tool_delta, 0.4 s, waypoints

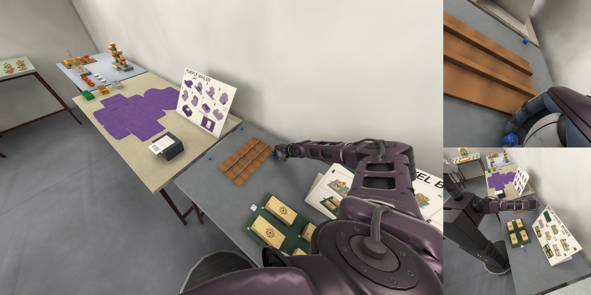R 290 631 476, 0 100 0, -32 0 95, 10, tips 13 28 105, 20 51 105, 5 51 106, -8 34 56, -18 33 50. Base. Camera 646, 0 76 66, 100 0 0

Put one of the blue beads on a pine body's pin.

R500500500500500500490t500506498i500498499m500497499r500500497l501500497 B500500500
